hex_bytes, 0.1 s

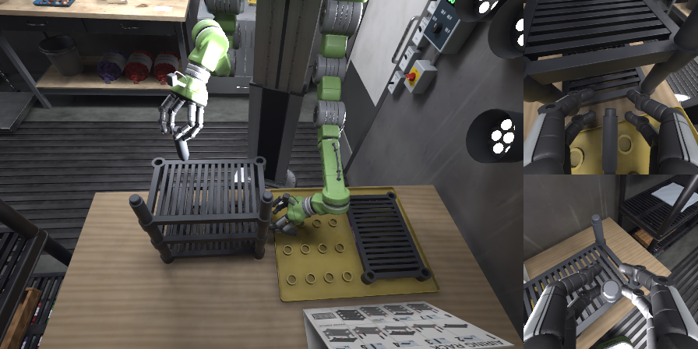R -200 513 532, -36 71 -60, -85 1 52, 24, tips 18 -20 146, 18 20 147, -18 22 147, -18 -21 147. L 91 840 463, -70 70 13, 18 0 98, 44, tips 18 30 147, 18 -30 147, -18 -30 147, -18 30 147. Base. Camera 947, 5 79 61, 100 -7 0

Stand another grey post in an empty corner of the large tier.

8478F887E7BE816843CEE8008008008008008008008008008008127F5800800800800800800A4B800800800800800800800800800800800800800800800
